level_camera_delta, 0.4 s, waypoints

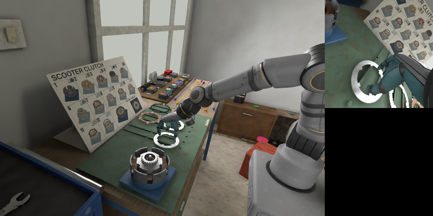R 49 419 592, 0 100 0, -91 0 40, 33, tips 13 8 104, 13 70 105, 5 37 63. Base. Camera 1279, 3 45 89, 100 -7 0

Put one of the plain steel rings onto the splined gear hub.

R500519500500498500504t500495500i500506500m500500499 B500500500
